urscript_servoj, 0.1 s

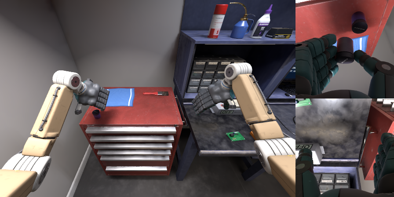R joints 41 34 80 33 -107 -84, 649 -388 122, 25 0 -97, 0 100 0, 156, tips 0 -96 181, 43 93 184, 14 93 184, -14 93 184, -43 93 184. L joints 34 28 97 29 -95 -84, 670 303 142, 54 -8 -84, 15 99 0, 38, tips 0 34 180, 43 -29 184, 14 -29 184, -14 -29 184, -43 -29 184. Torso joints 651. Camera 109 0 594, 79 0 -61, 0 -100 0
servoj([0.7219, 0.5924, 1.4022, 0.5725, -1.8615, -1.4582]) # right
rq_move(0) # right
set_thumb([0.000, -0.096, 0.181]) # right
set_index([0.043, 0.093, 0.184]) # right
set_middle([0.014, 0.093, 0.184]) # right
set_ring([-0.014, 0.093, 0.184]) # right
set_little([-0.043, 0.093, 0.184]) # right
servoj([0.5946, 0.4825, 1.6962, 0.5144, -1.6643, -1.4726]) # left
rq_move(193) # left
set_thumb([0.000, 0.034, 0.180]) # left
set_index([0.043, -0.029, 0.184]) # left
set_middle([0.014, -0.029, 0.184]) # left
set_ring([-0.014, -0.029, 0.184]) # left
set_little([-0.043, -0.029, 0.184]) # left
set_torso([0.651])

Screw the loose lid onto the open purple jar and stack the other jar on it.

servoj([0.7226, 0.5911, 1.4012, 0.5700, -1.8614, -1.4588]) # right
servoj([0.5577, 0.5689, 1.6809, 0.5819, -1.6042, -1.4636]) # left
rq_move(217) # left
set_thumb([0.000, 0.024, 0.177]) # left
set_index([0.043, -0.024, 0.183]) # left
set_middle([0.014, -0.024, 0.183]) # left
set_ring([-0.014, -0.024, 0.183]) # left
set_little([-0.043, -0.024, 0.183]) # left
